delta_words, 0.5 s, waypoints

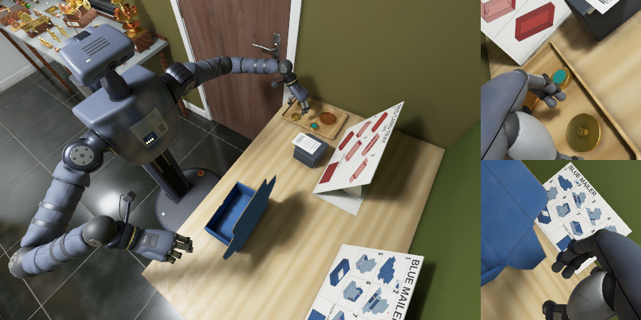R -244 696 147, 25 97 -3, 96 -25 -14, 35, tips 15 22 124, 23 72 125, 6 72 125, -10 40 66, -21 39 60. L 213 902 871, 1 100 -1, -72 2 70, 72, tips 15 -4 125, 24 -90 125, 7 -90 126, -10 -40 66, -22 -39 60. Base. Camera 969, -8 84 53, 100 9 0

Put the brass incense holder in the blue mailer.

R right 0t500500500i500500500m500500500r500500499l500500500 L right 2 down 50 near 2t500499500i500501500m500501500r500500500l500500500 B500500500
